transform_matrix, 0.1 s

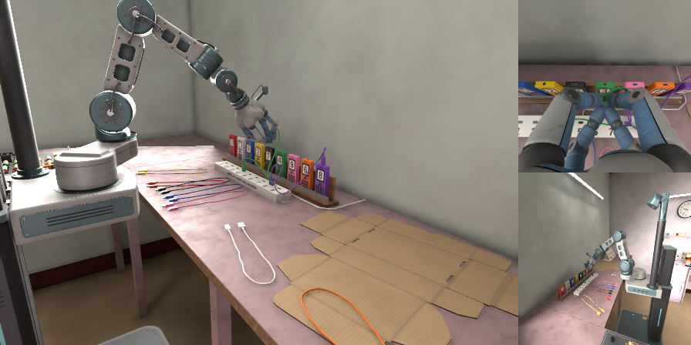R 641 33 178, 64 0 -77, -55 -71 -45, 8, tips 0 -17 156, 17 0 156, 0 10 153, -8 0 153. Base. Camera -41 -921 416, 54 79 -30, 83 -56 1
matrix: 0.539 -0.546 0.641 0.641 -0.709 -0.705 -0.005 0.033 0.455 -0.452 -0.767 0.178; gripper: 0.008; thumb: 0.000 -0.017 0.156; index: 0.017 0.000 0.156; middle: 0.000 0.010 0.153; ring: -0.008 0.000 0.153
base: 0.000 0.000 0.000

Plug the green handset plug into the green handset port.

matrix: 0.540 -0.546 0.641 0.644 -0.709 -0.706 -0.005 0.033 0.455 -0.452 -0.768 0.177; gripper: 0.000; thumb: 0.000 -0.002 0.148; index: -0.006 -0.001 0.142; middle: 0.000 -0.005 0.143; ring: 0.006 0.000 0.143
